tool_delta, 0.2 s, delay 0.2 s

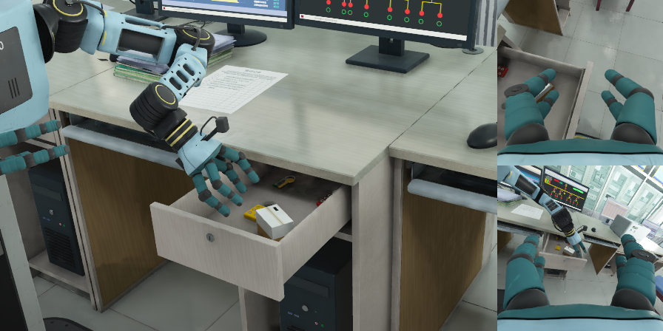R -350 442 969, 72 7 69, 67 -36 -65, 112, tips 19 -66 131, 19 66 131, -19 66 131, -19 -66 131. L -67 653 1150, 64 73 -24, -34 -1 -94, 68, tips 19 42 131, 19 -42 131, -19 -42 131, -19 43 132. Camera 841, -3 46 89, 100 7 0

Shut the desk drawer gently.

R500500499500500500500 L462580513530498470499i500500500m500500500r500500500
